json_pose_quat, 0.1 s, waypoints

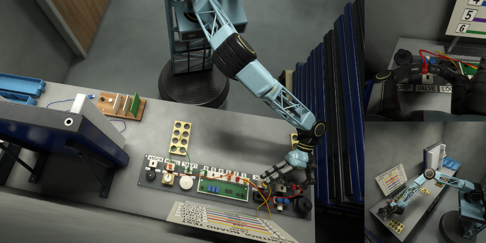R 982 256 123, 79 -31 -53, -34 -94 4, 7, tips 0 -17 157, 30 126 155, 0 13 160, -30 126 155. Base. Camera 993 -209 1140, -36 3 -93, 15 99 -3
{"arm": {"position": [0.982, 0.256, 0.123], "rotation": [0.102, 0.862, -0.139, 0.476], "gripper": 0.007, "thumb": [0.000, -0.017, 0.157], "index": [0.030, 0.126, 0.155], "middle": [0.000, 0.013, 0.160], "ring": [-0.030, 0.126, 0.155]}, "base": [0.000, 0.000, 0.000]}

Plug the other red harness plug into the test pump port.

{"arm": {"position": [0.998, 0.285, 0.134], "rotation": [0.085, 0.857, -0.153, 0.485], "gripper": 0.000, "thumb": [0.000, 0.000, 0.147], "middle": [0.000, -0.016, 0.140]}}
